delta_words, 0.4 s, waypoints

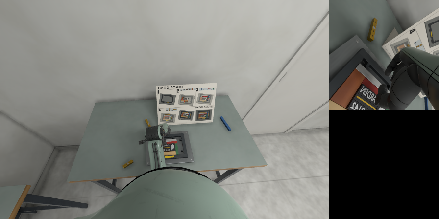R 6 776 398, 35 93 -11, -4 13 99, 14, tips 22 34 129, 23 83 131, 8 52 89, -13 49 79. Base. Head 10 50. Camera 826, 0 77 64, 100 0 0

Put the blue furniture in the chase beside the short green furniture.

R right 62 up 24 away 21 tipaway 13 cw 5 tipleft 8 close 2t500500500i501495499m500500500r500500500 B500500500
